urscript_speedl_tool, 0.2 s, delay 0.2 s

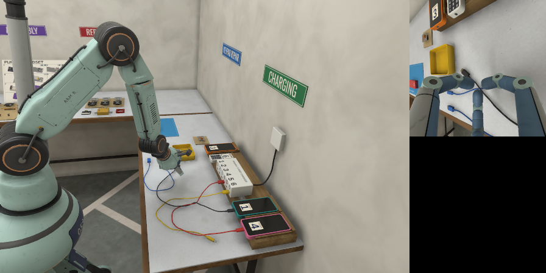R -85 644 934, 29 77 57, -34 64 -69, 14, tips 0 -15 132, 13 8 133, -13 8 133. Base. Camera 708, 2 46 89, 100 -5 0

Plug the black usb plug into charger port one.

speedl(in_tool([-0.051, -0.004, 0.100, -0.11, -0.06, -0.09]), a=5)
rq_move(228)
set_thumb([0.000, 0.000, 0.000])
set_index([0.000, 0.000, 0.000])
set_middle([0.000, 0.000, 0.000])
set_base([0.000, 0.000, 0.00])
